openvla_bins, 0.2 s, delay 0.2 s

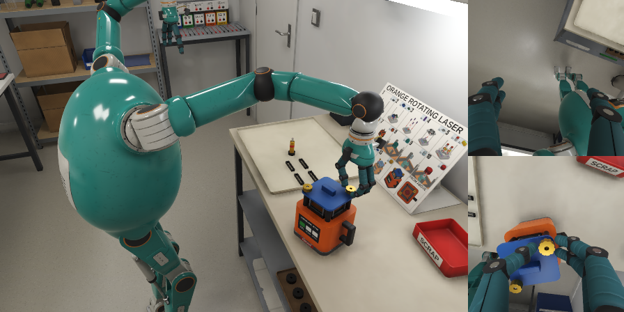R 313 82 918, 3 83 55, 47 47 -75, 27, tips 0 -22 146, 12 21 146, -12 21 147. L -238 -438 1364, 3 83 55, 51 46 -73, 126, tips 0 75 145, 12 -74 147, -12 -74 147. Base. Camera 772, -3 -83 -55

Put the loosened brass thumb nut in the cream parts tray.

128 128 128 131 199 175 55 128 128 128 128 128 128 128 128 128 128 128 128 128 128 128 255 128 128 128 128 128 128 128 128 128 128 128 128
